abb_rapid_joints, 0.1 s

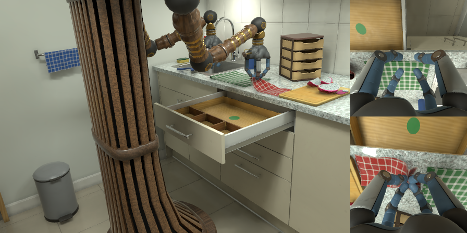R joints -50 46 46 81 -33 -112 -51, 722 22 978, -1 1 -100, 64 77 0, 9, tips 0 -15 174, 12 0 172, 0 13 173, -11 0 172. L joints 57 51 -73 109 55 -115 -8, 638 315 1028, 0 0 -100, -71 71 0, 50, tips 0 35 179, 35 0 179, 0 -35 179, -34 0 179. Torso joints 454. Base. Camera -528 -1170 1413, 47 81 -35, 84 -53 -8
T_ROB_R: MoveAbsJ [-49.7,45.7,46.3,80.9,-33.4,-112.4,-50.5], vmax, fine, tool0;
T_ROB_R: g_MoveTo 8.9;
T_ROB_R: Set_thumb [0.0,-15.4,173.8];
T_ROB_R: Set_index [12.1,0.0,172.1];
T_ROB_R: Set_middle [0.3,13.1,172.6];
T_ROB_R: Set_ring [-11.3,-0.4,171.9];
T_ROB_L: MoveAbsJ [57.3,51.5,-72.8,108.7,55.3,-114.5,-7.5], vmax, fine, tool0;
T_ROB_L: g_MoveTo 49.5;
T_ROB_L: Set_thumb [0.0,34.5,179.2];
T_ROB_L: Set_index [34.6,0.2,179.0];
T_ROB_L: Set_middle [0.1,-34.6,179.0];
T_ROB_L: Set_ring [-34.3,0.1,178.8];
Set_torso [454.0];
Set_base [0.0,0.0,0.0];

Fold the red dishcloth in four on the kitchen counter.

T_ROB_R: MoveAbsJ [-49.9,45.4,46.3,81.9,-33.1,-112.3,-50.8], vmax, fine, tool0;
T_ROB_R: g_MoveTo 0.0;
T_ROB_R: Set_thumb [0.0,3.8,160.7];
T_ROB_R: Set_index [-14.8,0.2,151.8];
T_ROB_R: Set_middle [0.3,-14.7,152.4];
T_ROB_R: Set_ring [14.7,-0.2,151.7];
T_ROB_L: Set_thumb [0.0,34.6,179.2];
T_ROB_L: Set_index [34.7,0.2,178.9];
T_ROB_L: Set_middle [0.1,-34.7,179.0];
T_ROB_L: Set_ring [-34.4,0.1,178.7];
Set_base [0.0,-0.1,0.0];
